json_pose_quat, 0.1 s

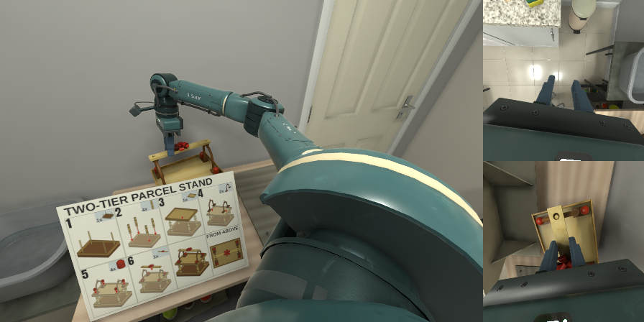R 571 -374 1080, 5 17 -98, 92 -39 -2, 22. L 456 456 1165, 20 18 -96, 65 -76 -1, 34. Base. Head -56 36. Camera 78 -73 1417, 45 -67 -59, -83 -55 0
{"right": {"position": [0.571, -0.374, 1.080], "rotation": [0.056, -0.830, -0.550, -0.068], "gripper": 0.022}, "left": {"position": [0.456, 0.456, 1.165], "rotation": [0.049, -0.930, -0.340, -0.126], "gripper": 0.034}, "base": [0.000, 0.000, 0.000], "head": [-0.984, 0.630]}

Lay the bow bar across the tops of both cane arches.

{"right": {"position": [0.571, -0.375, 1.075], "gripper": 0.000}, "left": {"position": [0.456, 0.457, 1.165], "rotation": [0.050, -0.930, -0.341, -0.126]}, "head": [-0.982, 0.630]}
